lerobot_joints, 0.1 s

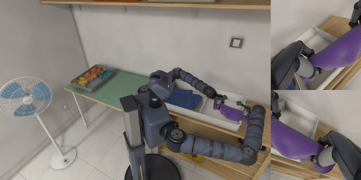R joints 90 42 -82 80 96 -55 7, 652 -146 942, -5 21 -98, 84 54 7, 13, tips 16 32 124, 21 60 125, 4 59 125, -12 55 122, -27 56 109. L joints 98 19 -91 100 55 -88 106, 581 -5 943, 13 -18 -98, -94 -34 -6, 15, tips 15 -24 126, 21 -55 126, 4 -54 126, -13 -48 122, -28 -49 109. Torso joints 581. Base. Camera -263 -723 1880, 21 77 -60, 94 -33 -9
{"right_j1.pos": 89.8, "right_j2.pos": 42.1, "right_j3.pos": -82.3, "right_j4.pos": 80.5, "right_j5.pos": 95.8, "right_j6.pos": -55.3, "right_j7.pos": 7.2, "right_grip.pos": 13, "right_thumb_x.pos": 16.3, "right_thumb_y.pos": 31.8, "right_thumb_z.pos": 124.4, "right_index_x.pos": 21.2, "right_index_y.pos": 60.0, "right_index_z.pos": 125.5, "right_middle_x.pos": 3.5, "right_middle_y.pos": 59.3, "right_middle_z.pos": 125.2, "right_ring_x.pos": -12.4, "right_ring_y.pos": 55.1, "right_ring_z.pos": 122.3, "right_little_x.pos": -27.1, "right_little_y.pos": 56.3, "right_little_z.pos": 109.3, "left_j1.pos": 97.5, "left_j2.pos": 18.6, "left_j3.pos": -91.4, "left_j4.pos": 100.0, "left_j5.pos": 55.3, "left_j6.pos": -87.6, "left_j7.pos": 105.9, "left_grip.pos": 16, "left_thumb_x.pos": 14.9, "left_thumb_y.pos": -24.1, "left_thumb_z.pos": 125.7, "left_index_x.pos": 21.3, "left_index_y.pos": -54.7, "left_index_z.pos": 126.5, "left_middle_x.pos": 4.0, "left_middle_y.pos": -54.1, "left_middle_z.pos": 126.4, "left_ring_x.pos": -13.1, "left_ring_y.pos": -48.1, "left_ring_z.pos": 122.4, "left_little_x.pos": -27.7, "left_little_y.pos": -49.3, "left_little_z.pos": 109.5, "t1.pos": 581.1, "forward.pos": 0.0, "left.pos": 0.0, "turn_left.pos": 0.0}

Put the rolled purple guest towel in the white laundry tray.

{"right_j1.pos": 89.8, "right_j2.pos": 42.3, "right_j3.pos": -82.3, "right_j4.pos": 80.8, "right_j5.pos": 95.8, "right_j6.pos": -55.2, "right_j7.pos": 7.3, "right_grip.pos": 0, "right_thumb_x.pos": 15.8, "right_thumb_y.pos": 39.9, "right_thumb_z.pos": 122.6, "right_index_x.pos": 20.9, "right_index_y.pos": 54.7, "right_index_z.pos": 123.9, "right_middle_x.pos": 3.7, "right_middle_y.pos": 57.7, "right_middle_z.pos": 124.7, "right_ring_x.pos": -12.0, "right_ring_y.pos": 53.5, "right_ring_z.pos": 121.3, "right_little_x.pos": -27.1, "right_little_y.pos": 56.2, "right_little_z.pos": 109.3, "left_j1.pos": 97.6, "left_j2.pos": 18.6, "left_j3.pos": -91.4, "left_j4.pos": 100.1, "left_j5.pos": 55.2, "left_j6.pos": -87.8, "left_j7.pos": 106.0, "left_grip.pos": 1, "left_thumb_x.pos": 15.0, "left_thumb_y.pos": -32.6, "left_thumb_z.pos": 124.3, "left_index_x.pos": 20.8, "left_index_y.pos": -49.3, "left_index_z.pos": 124.7, "left_middle_x.pos": 3.7, "left_middle_y.pos": -51.8, "left_middle_z.pos": 124.8, "left_ring_x.pos": -12.8, "left_ring_y.pos": -47.0, "left_ring_z.pos": 121.8, "left_little_x.pos": -27.6, "left_little_y.pos": -49.3, "left_little_z.pos": 109.5, "t1.pos": 581.1, "forward.pos": 13.4, "left.pos": 0.6, "turn_left.pos": 5.9}
